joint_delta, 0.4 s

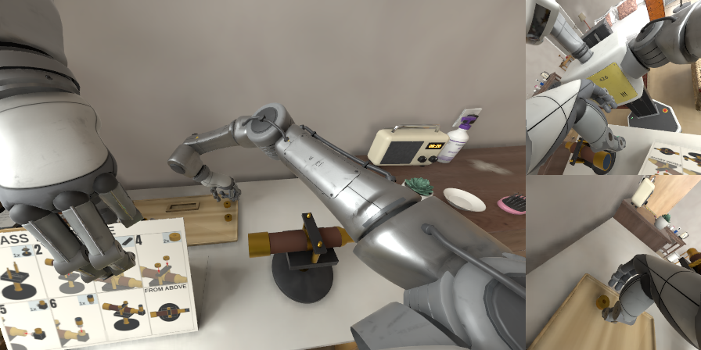R joints 96 17 -111 51 -77 98 -28, 656 -69 59, 0 -1 -100, -26 -97 1, 44, tips 14 20 134, 25 81 135, 7 81 135, -11 44 72. L joints 96 58 -40 127 160 -89 -53, 304 97 403, 0 0 -100, 94 35 0, 59, tips 12 -14 134, 26 -89 135, 7 -89 135, -11 -44 72. Torso joints 636. Base. Head -21 39. Camera 136 -30 586, 72 -28 -63, -36 -93 0

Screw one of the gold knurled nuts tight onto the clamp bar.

R484491498491495486504493t501507499i500497500m500497500r500500499 L500500500499500500500501t500500500i500500500m500500500r501500500 B500500500 E500500
